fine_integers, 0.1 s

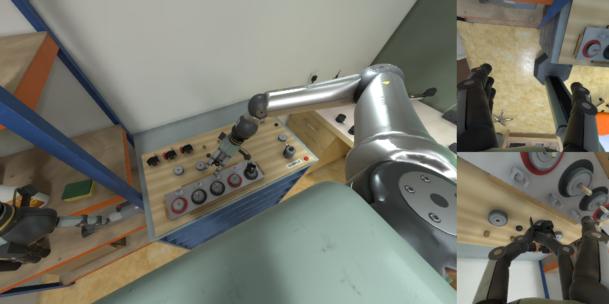R 485 -169 974, 26 34 -91, -61 78 12, 0, tips 0 -6 144, 23 83 143, 0 7 146, -23 84 143. L 347 313 1105, 0 0 -100, 0 -100 0, 126, tips 0 76 145, 23 -74 147, 0 -74 147, -23 -74 147. Base. Camera 120 -32 1550, 52 -25 -81, -43 -90 0
48470,-16881,97440,-8710,26187,3483,0,0,-607,14389,2303,8342,14315,0,695,14582,-2303,8428,14254,34707,31267,110460,-31409,-1,56,12610,0,7574,14486,2303,-7408,14654,0,-7407,14654,-2303,-7407,14654,0,0,0

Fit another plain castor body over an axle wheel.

44027,-14806,97759,-8681,26118,3584,0,0,1759,12894,2303,8327,14246,0,-2908,12083,-2303,8234,14293,34726,31275,110531,-31412,-2,32,12610,0,7575,14485,2303,-7409,14653,0,-7409,14653,-2303,-7408,14653,-7,-1,-1
